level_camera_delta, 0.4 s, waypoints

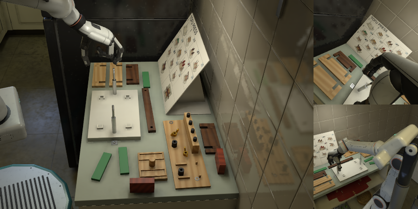R -204 778 1258, -1 100 0, 96 1 27, 90, tips 22 10 177, 34 119 178, 9 124 178, -14 57 94, -30 55 85. Base. Camera 950, 2 62 78, 100 -3 0

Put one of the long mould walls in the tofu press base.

R475567574501513500481t500510500i500491500m500488500l501500500 B500500500
